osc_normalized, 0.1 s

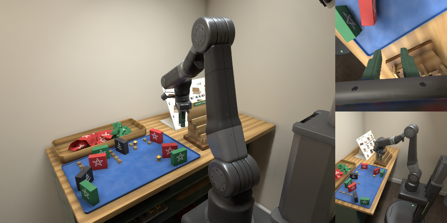R 487 -155 165, 3 -2 -100, 89 -46 3, 31. Base. Camera -268 495 618, 75 -56 -36, -60 -80 -2

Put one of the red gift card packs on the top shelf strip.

[-0.012, 0.131, -0.069, 0.009, 0.013, -0.042, 0.43, 0.000, 0.000, 0.000]
